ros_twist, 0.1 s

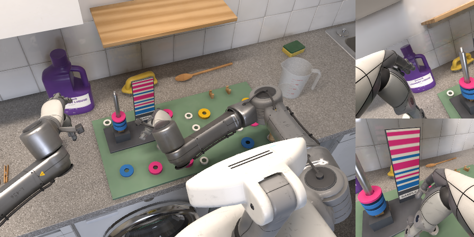R 624 5 121, 42 39 -82, 70 -71 2, 26, tips 15 21 122, 17 78 123, 7 47 80, -11 44 72. L 652 236 246, 32 -28 -91, -94 5 -34, 104, tips 9 10 133, 25 -112 135, 6 -113 135, -11 -113 131. Camera -78 221 1054, 57 -28 -77, -41 -91 3

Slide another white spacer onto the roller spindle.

right_twist: {linear: {x: -0.072, y: -0.125, z: -0.172}, angular: {x: 0.02, y: 0.07, z: -0.38}}
right_gripper: {position: 0.023}
right_thumb: {thumb_x: 0.000, thumb_y: 0.000, thumb_z: 0.000}
right_index: {index_x: 0.000, index_y: 0.000, index_z: 0.000}
right_middle: {middle_x: 0.000, middle_y: 0.000, middle_z: 0.000}
right_ring: {ring_x: 0.000, ring_y: 0.000, ring_z: 0.000}
left_twist: {linear: {x: 0.000, y: 0.000, z: 0.000}, angular: {x: 0.00, y: 0.00, z: 0.00}}
left_gripper: {position: 0.104}
left_thumb: {thumb_x: 0.000, thumb_y: 0.000, thumb_z: 0.000}
left_index: {index_x: 0.000, index_y: 0.000, index_z: 0.000}
left_middle: {middle_x: 0.000, middle_y: 0.000, middle_z: 0.000}
left_ring: {ring_x: 0.000, ring_y: 0.000, ring_z: 0.000}
